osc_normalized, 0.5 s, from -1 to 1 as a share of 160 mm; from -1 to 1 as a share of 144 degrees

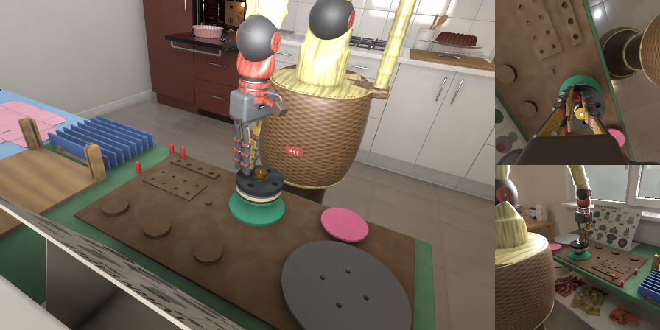R 458 -50 124, 0 0 -100, -93 36 0, 16. Camera 998 178 483, -78 -33 -53, -43 90 7

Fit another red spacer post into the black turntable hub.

[0.003, -0.002, 0.070, 0.000, 0.000, 0.000, 0.68]
